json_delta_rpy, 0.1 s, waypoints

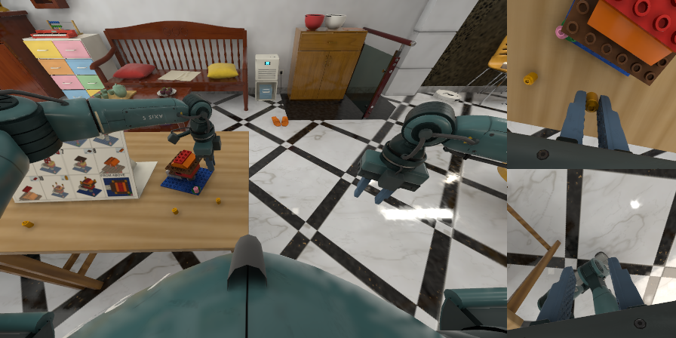R 358 -307 145, -1 0 -100, -45 -89 0, 39. L 534 134 93, 1 0 -100, 100 2 1, 15. Base. Head -1 46. Camera 110 -2 509, 69 -2 -72, -3 -100 0

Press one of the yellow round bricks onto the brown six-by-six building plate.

{"right": {"position": {"x": 0.5, "y": 1.0, "z": -0.7}, "rotation": {"roll": 0.6, "pitch": 0.1, "yaw": 0.0}}, "left": {"position": {"x": -8.2, "y": 70.2, "z": 60.0}, "rotation": {"roll": 0.0, "pitch": 0.5, "yaw": 11.0}, "grip": 0.00}, "base": {"forward": 0.1, "left": -0.2, "turn_left": 0.0}}
